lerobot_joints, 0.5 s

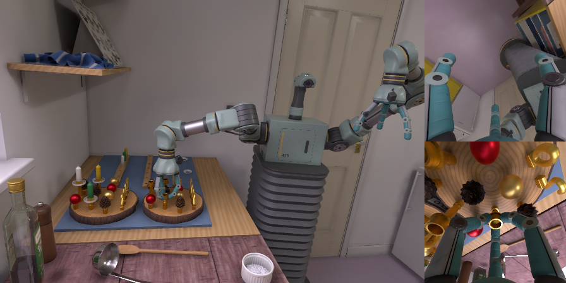R joints 112 8 105 94 47 85 26, 395 -561 97, 6 1 -100, 84 55 5, 18, tips 0 -16 145, 15 9 146, -15 9 147. L joints 142 29 -103 82 -100 139 -88, 421 165 418, 0 0 -100, 0 -100 0, 142, tips 0 82 147, 71 -41 147, -71 -41 147. Torso joints 343. Base. Camera 1285 -412 568, -96 1 -27, -1 100 8
{"right_j1.pos": 112.2, "right_j2.pos": 7.8, "right_j3.pos": 105.5, "right_j4.pos": 94.4, "right_j5.pos": 47.1, "right_j6.pos": 85.3, "right_j7.pos": 25.6, "right_grip.pos": 13, "right_thumb_x.pos": 0.0, "right_thumb_y.pos": -15.8, "right_thumb_z.pos": 145.3, "right_index_x.pos": 15.1, "right_index_y.pos": 9.4, "right_index_z.pos": 146.3, "right_middle_x.pos": -14.8, "right_middle_y.pos": 9.0, "right_middle_z.pos": 146.5, "left_j1.pos": 142.1, "left_j2.pos": 28.5, "left_j3.pos": -103.3, "left_j4.pos": 81.9, "left_j5.pos": -99.9, "left_j6.pos": 139.5, "left_j7.pos": -88.2, "left_grip.pos": 100, "left_thumb_x.pos": 0.0, "left_thumb_y.pos": 82.0, "left_thumb_z.pos": 146.6, "left_index_x.pos": 71.1, "left_index_y.pos": -41.1, "left_index_z.pos": 146.5, "left_middle_x.pos": -71.1, "left_middle_y.pos": -41.0, "left_middle_z.pos": 146.5, "t1.pos": 342.7, "forward.pos": 0.0, "left.pos": 0.0, "turn_left.pos": 0.0}

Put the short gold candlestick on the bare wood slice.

{"right_j1.pos": 111.3, "right_j2.pos": 7.9, "right_j3.pos": 106.0, "right_j4.pos": 94.6, "right_j5.pos": 48.3, "right_j6.pos": 84.7, "right_j7.pos": 25.3, "right_grip.pos": 2, "right_thumb_x.pos": 0.0, "right_thumb_y.pos": -11.9, "right_thumb_z.pos": 144.3, "right_index_x.pos": 8.1, "right_index_y.pos": 6.4, "right_index_z.pos": 143.3, "right_middle_x.pos": -7.8, "right_middle_y.pos": 5.0, "right_middle_z.pos": 143.5, "left_j1.pos": 142.1, "left_j2.pos": 28.5, "left_j3.pos": -103.3, "left_j4.pos": 81.9, "left_j5.pos": -99.9, "left_j6.pos": 139.5, "left_j7.pos": -88.2, "left_grip.pos": 100, "left_thumb_x.pos": 0.0, "left_thumb_y.pos": 82.0, "left_thumb_z.pos": 146.6, "left_index_x.pos": 71.1, "left_index_y.pos": -41.1, "left_index_z.pos": 146.5, "left_middle_x.pos": -71.1, "left_middle_y.pos": -41.0, "left_middle_z.pos": 146.5, "t1.pos": 342.7, "forward.pos": 0.0, "left.pos": 0.0, "turn_left.pos": 0.0}
